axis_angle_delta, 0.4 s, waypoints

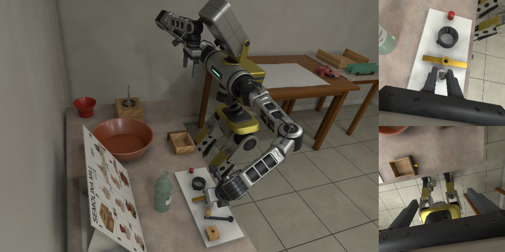R 220 -80 314, 0 0 -100, 0 -100 0, 110. L 333 500 61, -2 -54 -84, -100 3 0, 21. Base. Camera 751 1068 856, -37 -73 -57, -92 37 12

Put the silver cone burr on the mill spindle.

right position: 0.0 0.0 0.0
left position: 2.1 -8.3 9.0; rotation: -0.78 0.61 -0.15 2.7; gripper: 0.0
base: 0.0 0.0 0.0
